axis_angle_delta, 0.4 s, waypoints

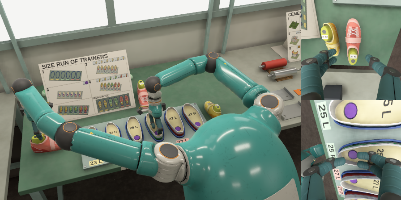R 381 92 45, -22 6 -97, 94 -26 -23, 24, tips 0 -20 129, 12 21 130, -12 21 131. L 589 553 123, 1 0 -100, -96 27 -1, 72, tips 0 45 146, 12 -43 147, -12 -44 146. Base. Camera -353 534 1015, 65 -36 -67, -51 -86 -2

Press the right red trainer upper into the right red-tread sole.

right position: 0.3 0.0 8.9; rotation: -0.26 -0.97 0.01 13.0; gripper: 2.7; thumb: 0.0 -0.2 0.0; index: 0.0 0.1 0.0; middle: 0.0 0.1 0.0
left position: 0.0 0.0 0.0; gripper: 7.2; thumb: 0.0 0.0 0.0; index: 0.0 0.0 0.0; middle: 0.0 0.0 0.0
base: 0.0 0.0 0.0
